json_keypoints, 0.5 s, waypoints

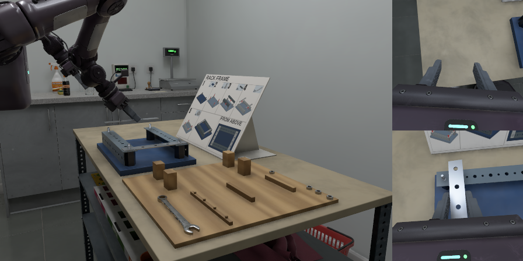R 472 65 117, 67 1 -74, 1 -100 0, 29. L 357 433 217, 56 -11 -82, -20 -98 0, 60. Base. Camera 150 -1077 309, 44 88 -20, 89 -45 -1
{"right": {"points": [391.5, 63.9, 206.1, 471.4, 89.9, 117.0, 472.1, 40.8, 116.8]}, "left": {"points": [290.2, 446.4, 315.7, 349.6, 393.6, 217.2, 365.4, 472.3, 217.2]}, "base": [0.0, 0.0, 0.000]}

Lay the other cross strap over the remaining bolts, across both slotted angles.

{"right": {"points": [391.7, 72.5, 204.4, 471.7, 95.5, 115.2, 472.0, 51.3, 115.0]}, "left": {"points": [290.3, 446.2, 315.9, 349.7, 393.5, 217.4, 365.5, 472.2, 217.5]}}
